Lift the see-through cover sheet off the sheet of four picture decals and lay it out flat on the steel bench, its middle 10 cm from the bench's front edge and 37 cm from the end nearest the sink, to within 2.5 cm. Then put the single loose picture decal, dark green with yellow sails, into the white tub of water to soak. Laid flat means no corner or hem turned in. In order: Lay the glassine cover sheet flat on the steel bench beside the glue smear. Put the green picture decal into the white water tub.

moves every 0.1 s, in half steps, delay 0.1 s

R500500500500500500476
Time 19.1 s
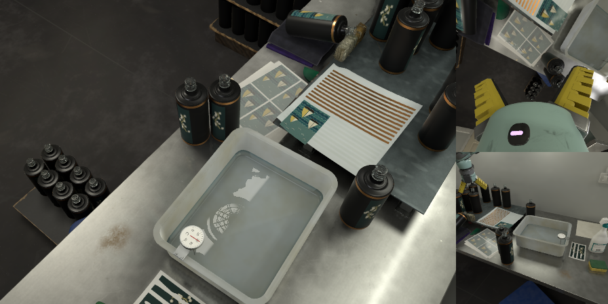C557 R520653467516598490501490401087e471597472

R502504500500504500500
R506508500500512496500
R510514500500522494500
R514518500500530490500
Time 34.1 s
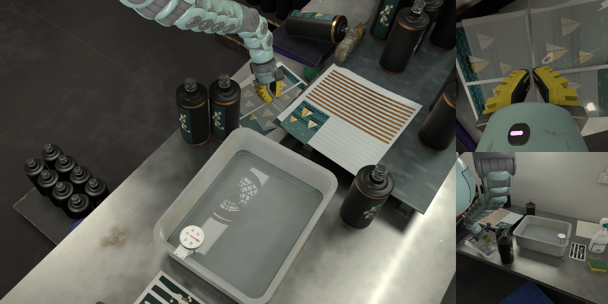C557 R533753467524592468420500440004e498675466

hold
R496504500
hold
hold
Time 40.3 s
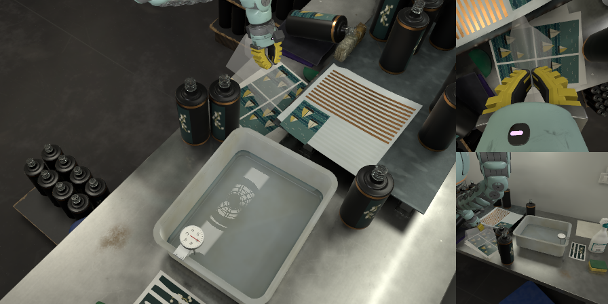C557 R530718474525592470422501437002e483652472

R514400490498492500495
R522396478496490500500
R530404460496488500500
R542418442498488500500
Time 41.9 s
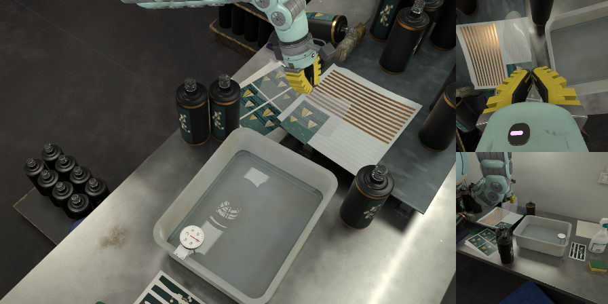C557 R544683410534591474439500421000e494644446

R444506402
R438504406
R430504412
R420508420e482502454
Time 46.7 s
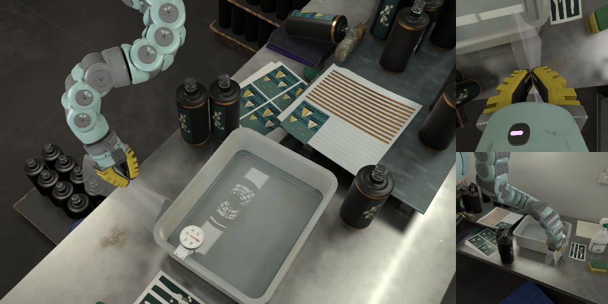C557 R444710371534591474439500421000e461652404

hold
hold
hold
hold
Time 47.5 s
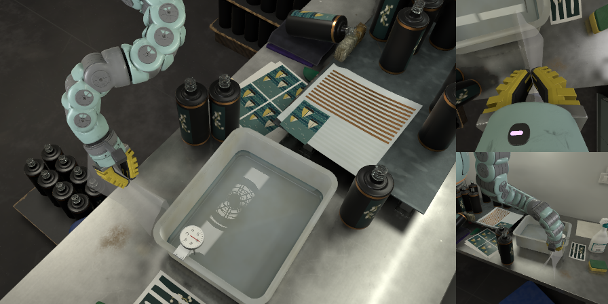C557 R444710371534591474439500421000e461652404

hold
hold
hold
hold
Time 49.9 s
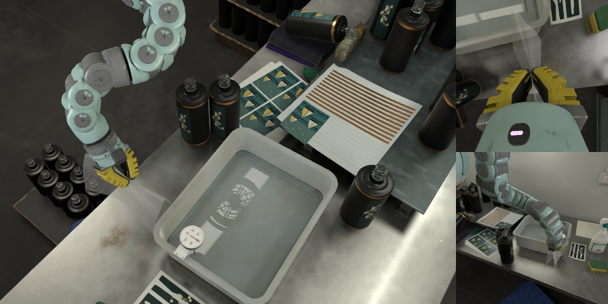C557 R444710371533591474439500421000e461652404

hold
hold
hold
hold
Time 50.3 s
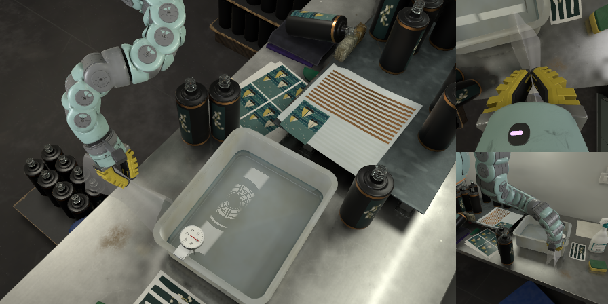C557 R444710371534591474439500421000e461652404

hold
hold
hold
hold
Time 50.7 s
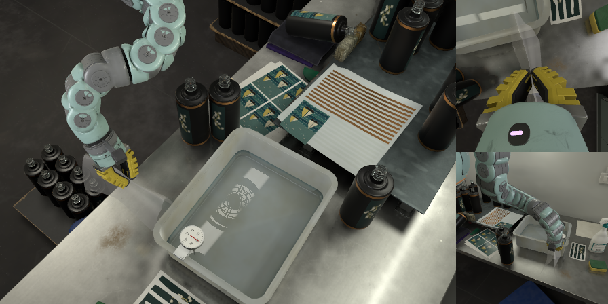C557 R444710371534591474439500421000e461652404

hold
hold
R498520502
R494542504e492514496
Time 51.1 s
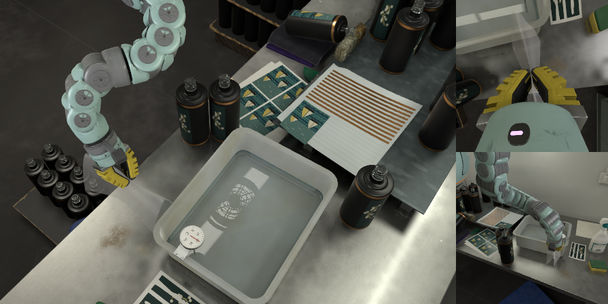C557 R444710371533591474439500421000e460653404

R494554508502500500500e490516492
R494552508e490514490
R496550506500500502500e490514490
R494548504e488514492
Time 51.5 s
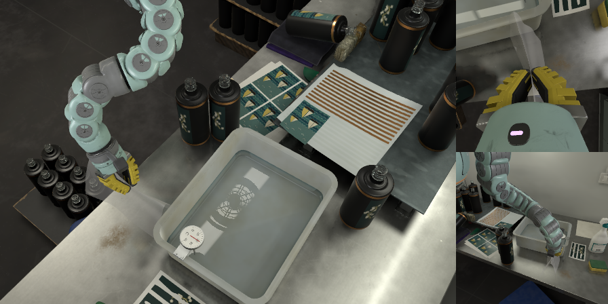C557 R443721372534591475439501421000e458656402

R496544502e486516492
R496542502e486514492
R498536504e488512492
R500534502e488510492
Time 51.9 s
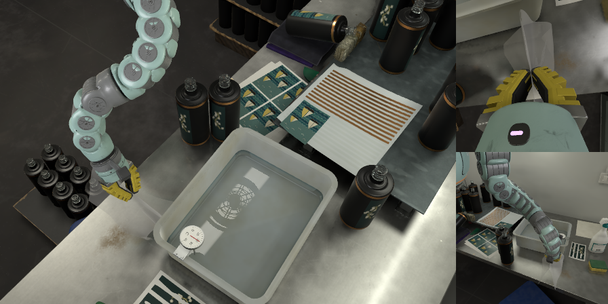C557 R443730373534591474439500421000e455659400

R502532502e488510492
R502532500e488512494
R500532500e486514496
R502532500
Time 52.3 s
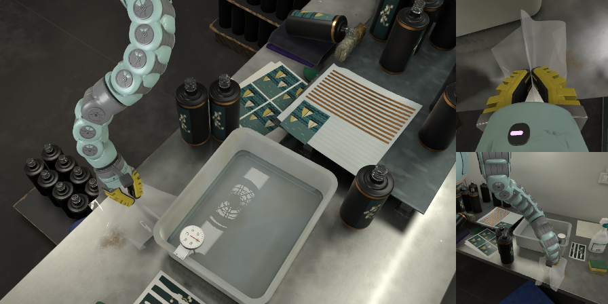C557 R444737372533591474439500421000e452662399

R500532498
R502532500502500500500
R500532500e480514500
R500530500
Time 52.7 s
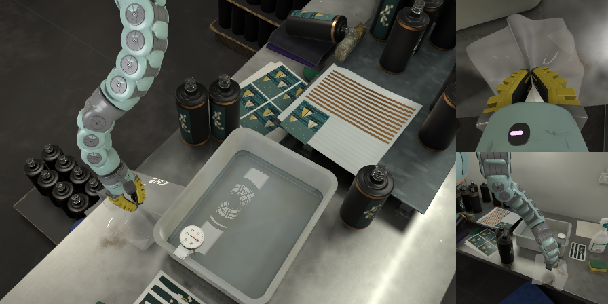C557 R444744372534591475439501421000e448666400

R502516500
R500506502
hold
hold
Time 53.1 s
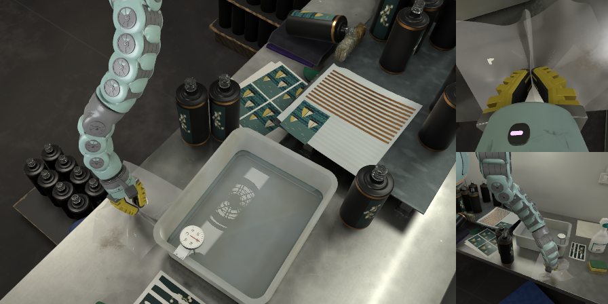C557 R444747372533591474439500421000e447667400

hold
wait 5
R500500500500500500540
R500500500500500500540
R500500500500500500540
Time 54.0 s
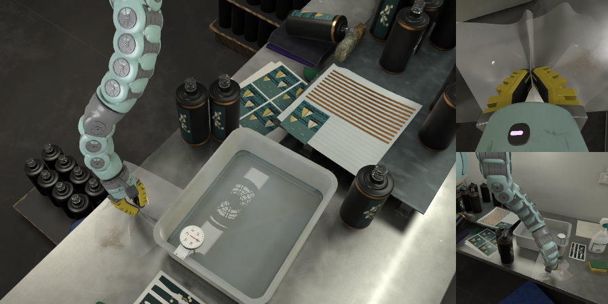C557 R444747372533591474439500421000e447667400

R500500500500500500540
R500500500500500500540
R500500500500500500536
hold
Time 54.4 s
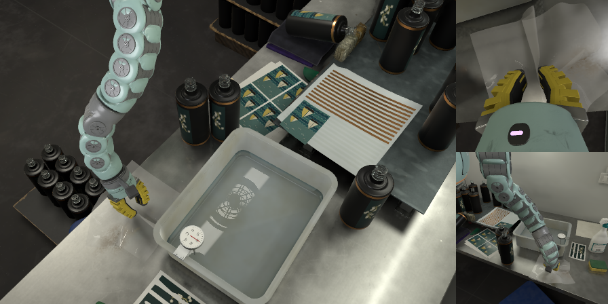C557 R444747372533591474439500421029e447667400

hold
hold
hold
hold
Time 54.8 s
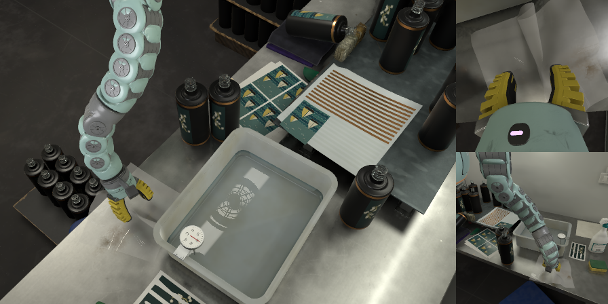C557 R444747372533591474439500421054e447667400

hold
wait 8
R506492490498496498486
R512482480494494494500
R518474470492492490500
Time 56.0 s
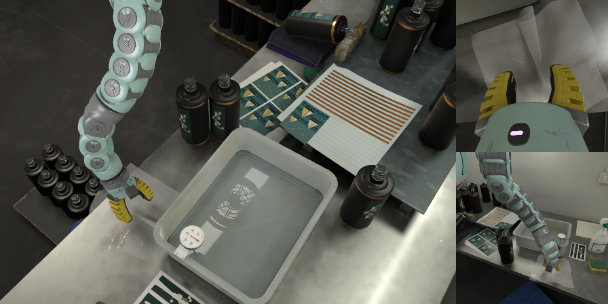C557 R446745370536590474440500420054e447666399

R520472466492490488500
R518476470492490490500
R514482478494492492500
R506490488
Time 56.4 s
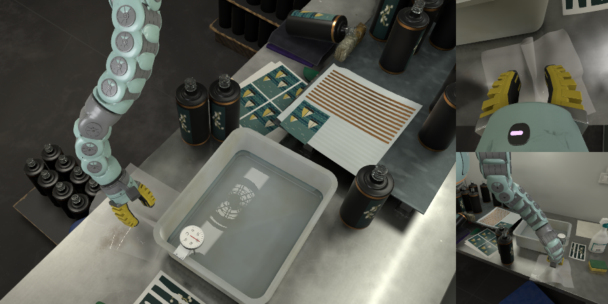C557 R449740364543585472446500416041e446664397

hold
hold
hold
R500500500
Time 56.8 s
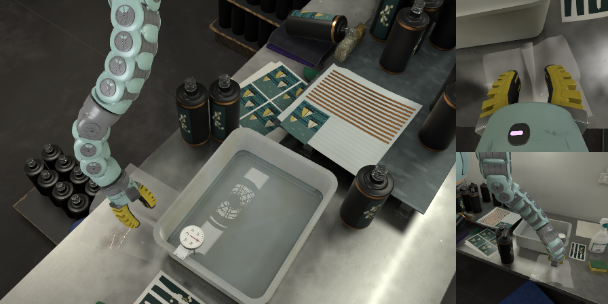C557 R449740364544585472446500416041e446664397

hold
hold
hold
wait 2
R500502500
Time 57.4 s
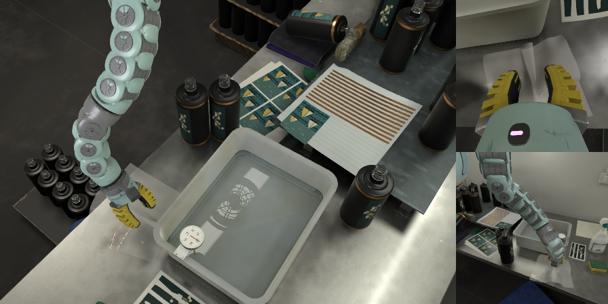C557 R450740364544585472446500416041e446664397

R500504500
hold
R498504500e500506498
R498504500e502506498
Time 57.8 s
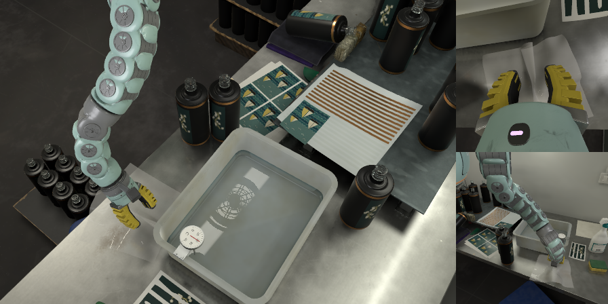C557 R450741364544585471446500416041e445665397

R500506500e502508500
R502506500e500508500
R502508500e498508500
R498508500e498508500
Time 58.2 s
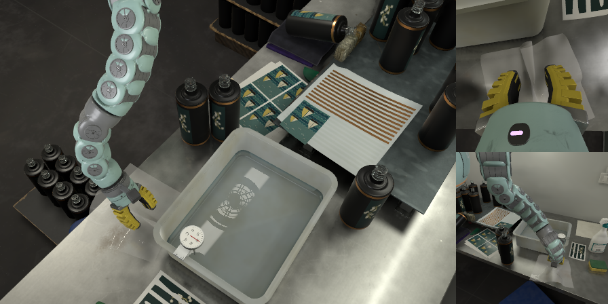C557 R450742364544585472446500416041e446666397

R498508500e498508500
R500508500e502508498
R500508500e502508498
R500508500e500510500
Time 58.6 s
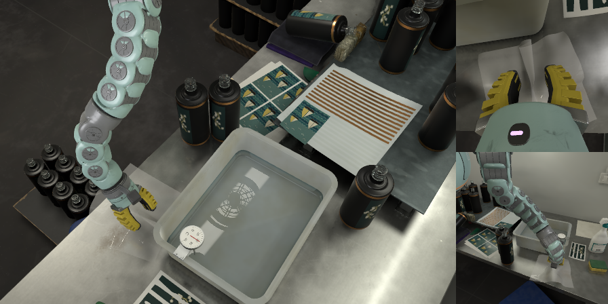C557 R450744364544585472446500416041e446668397

R500510500e498510500
R502510500e500512500
R500510500e500512500
R500510500e500512500
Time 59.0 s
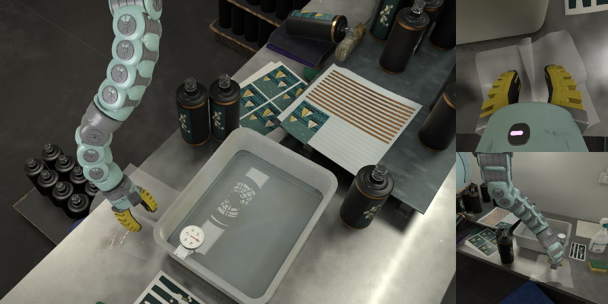C557 R450746364544585472446500416041e445670397

R500510500e498512500
R500512500e500512500
R500512500e502512500
R500512500e500512500
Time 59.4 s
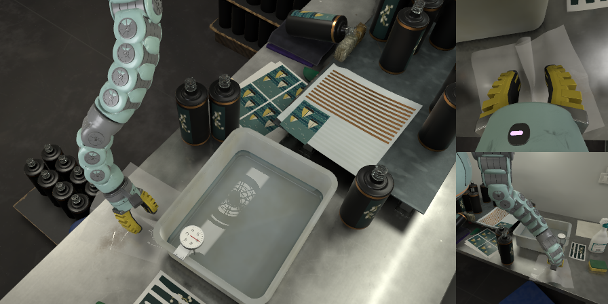C557 R450748364544585472446500416041e446672397

R500510500e498512500
R498510500e498512500
R498510500e500512500
R500512500e500512498
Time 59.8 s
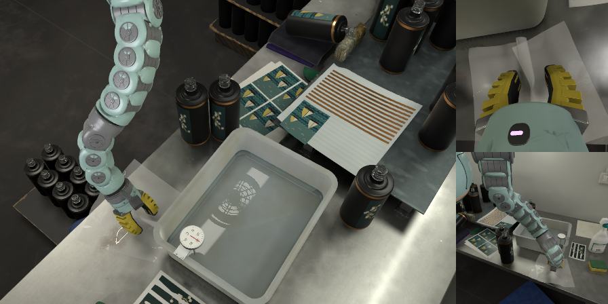C557 R449750364544585472446500416041e445675397

R502512500e500512498
R500510500e500512500
R500498500e500498500
hold
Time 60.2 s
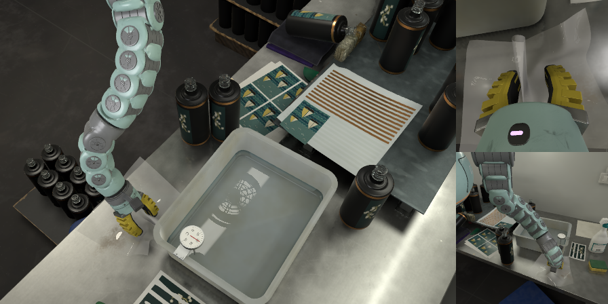C557 R449751364544585472446500416041e446676397

hold
hold
hold
hold
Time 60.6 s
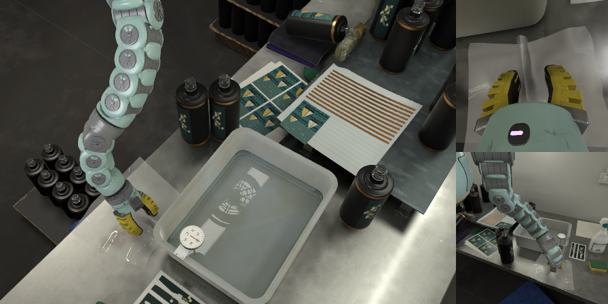C557 R449751364544585472446500416041e445675397

R500500500500500500540
R500500500500500500540
R500500500500500500540
R500500500500500500540
R500500500500500500540
R500500500500500500536
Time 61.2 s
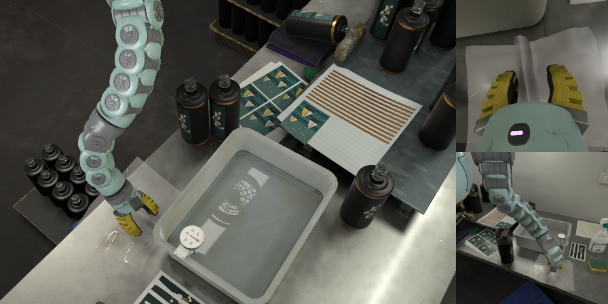C557 R449751364544585472446500416055e445675397

hold
hold
hold
hold
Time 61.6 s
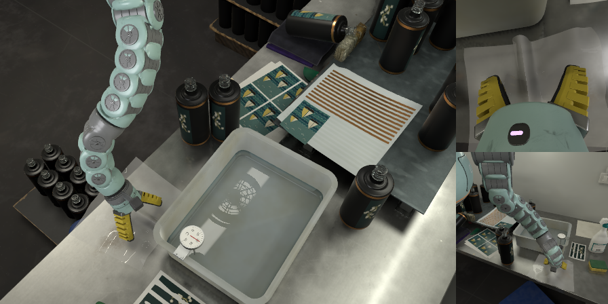C557 R449751364544585472446500416086e445675397

hold
R500502500
R500504500
R500506502500502500500
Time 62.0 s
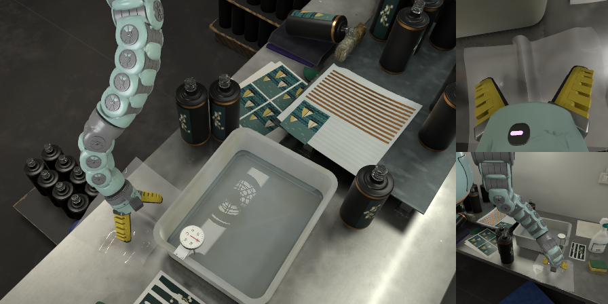C557 R450751363544585472446500416087e445676397

R498504502500504500500
R498504502500506500500
R498504502500508500500
R498504504500510500500
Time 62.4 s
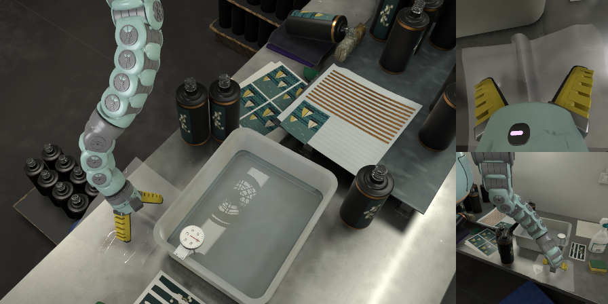C557 R449752364543585470443500418087e446676398

R500504504500510500500
R500504502500510500500
R500504502500510500500
R498504504500510500500
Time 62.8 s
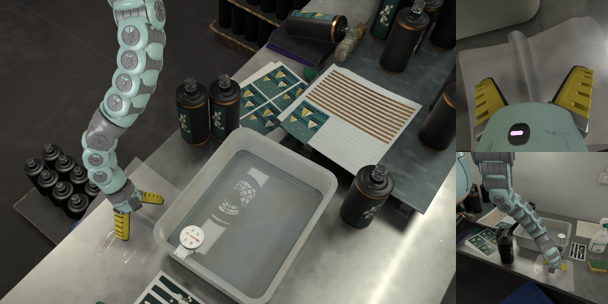C557 R449753364541585467437500422087e447676398

R500506504500508500500
hold
R498504500500502500500
R498504500
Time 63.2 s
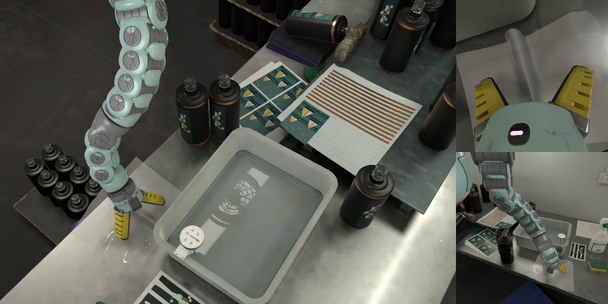C557 R449754365539585465434500425087e448677399

R498504500
hold
hold
hold
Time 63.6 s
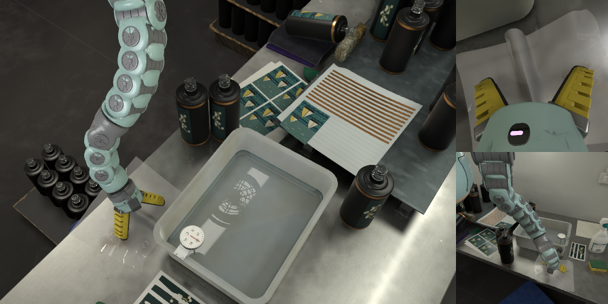C557 R449754365539585465433500425087e447677399

hold
R504484502500496500500
R508468502498492500500
R514462500498490500500
R512468500500490500500
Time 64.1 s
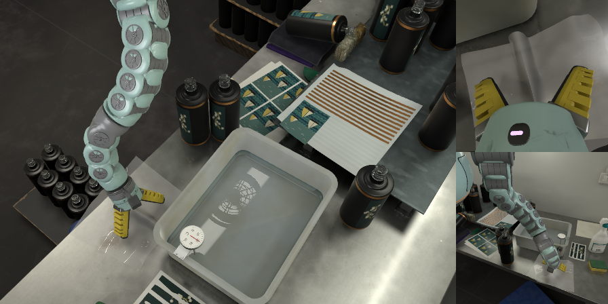C557 R449750365540585466436500423087e451673397

R508480502
R502492500500498500500
hold
hold
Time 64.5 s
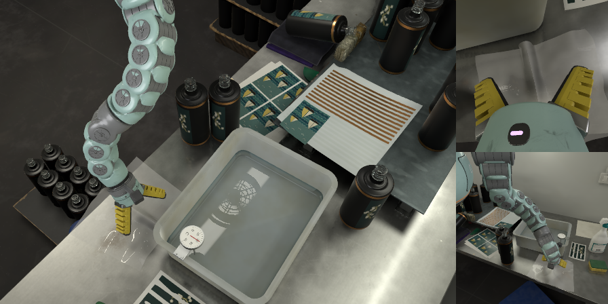C557 R451747365541585467439500421087e452672396

hold
hold
R500500500
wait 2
R500500500500500500460
R500504500500500500460
R500508500500500500460
R500510500
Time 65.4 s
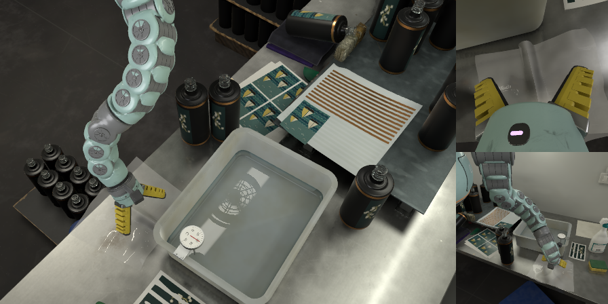C557 R451747365541585467439500421087e452672396

R500510500500500500460
R500508500
R500508500
hold
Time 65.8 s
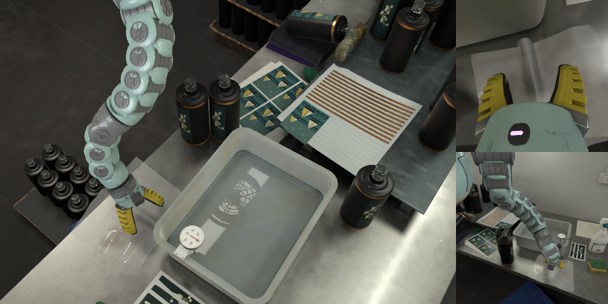C557 R451749365541585467439500421061e451674397

hold
hold
hold
R500502500
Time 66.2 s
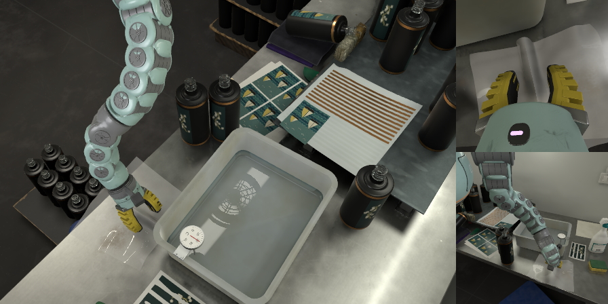C557 R451750365541585467438500421047e451674397

R500504500
R500506500
hold
R500504500
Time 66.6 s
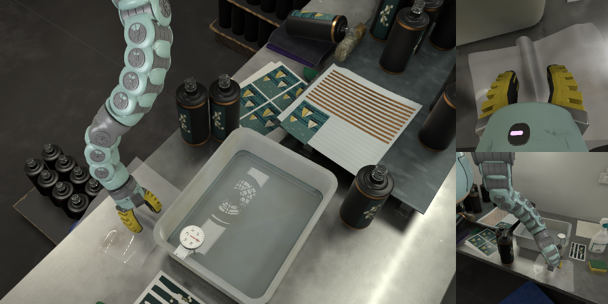C557 R451750365541585467438500421047e450674397

R500504500
R500504500
hold
R500502498
